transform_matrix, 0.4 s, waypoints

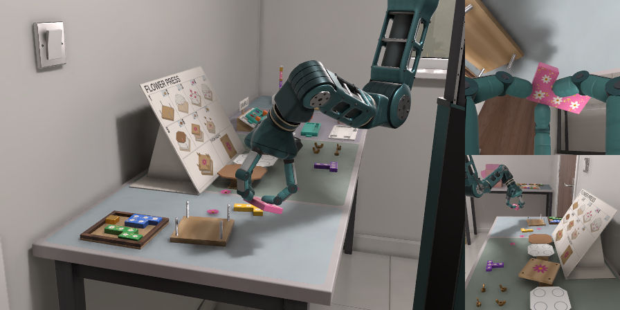R 470 164 99, 33 14 -94, -20 98 8, 25, tips 0 -21 136, 19 11 137, -18 10 137. Base. Camera 683 1039 449, -19 -94 -28, -98 19 1
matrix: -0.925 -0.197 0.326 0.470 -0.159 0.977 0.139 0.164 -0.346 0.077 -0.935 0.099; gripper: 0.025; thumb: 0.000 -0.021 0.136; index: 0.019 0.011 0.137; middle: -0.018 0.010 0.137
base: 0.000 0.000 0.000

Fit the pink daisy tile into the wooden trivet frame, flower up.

matrix: -0.850 0.155 0.504 0.480 0.294 0.932 0.210 0.161 -0.438 0.327 -0.838 0.121; gripper: 0.011; thumb: 0.000 -0.013 0.131; index: 0.004 0.002 0.126; middle: -0.004 0.002 0.126
base: 0.000 0.000 -0.001
